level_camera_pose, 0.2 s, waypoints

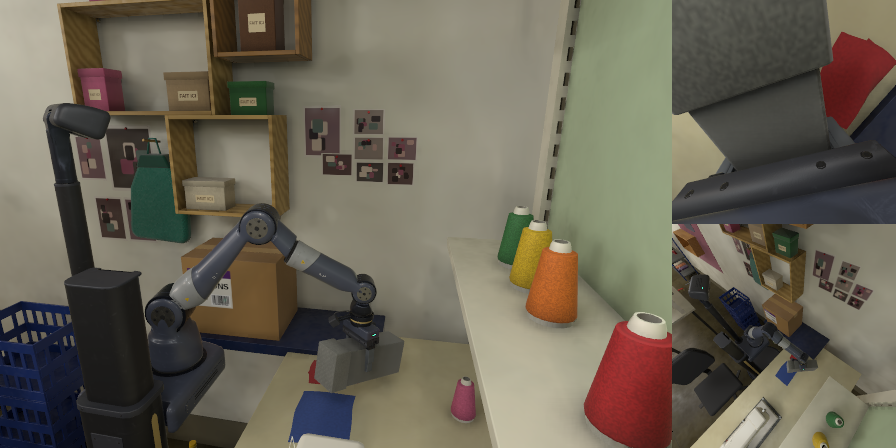R 66 689 1003, -4 100 -4, -59 1 81, 75. Camera 807, 0 26 96, 100 0 0
R517672501496600496441501581075

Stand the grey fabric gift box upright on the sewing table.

R519669502488598488433501574071
